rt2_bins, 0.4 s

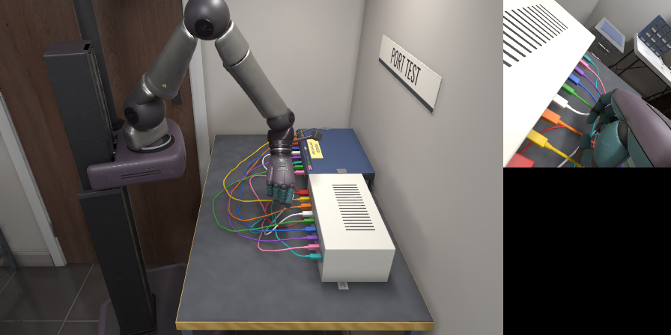R 407 -228 75, 0 0 -100, -27 -96 0, 7, tips 17 31 106, 18 63 107, 6 43 74, -10 40 66, -21 39 59. Base. Camera 104 -1018 710, 21 82 -52, 97 -26 -1

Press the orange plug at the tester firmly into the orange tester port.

0 148 123 114 125 130 126 246 128 128 128 128 127 128 128 128 130 128 129 129 128 128 129 128 128 128
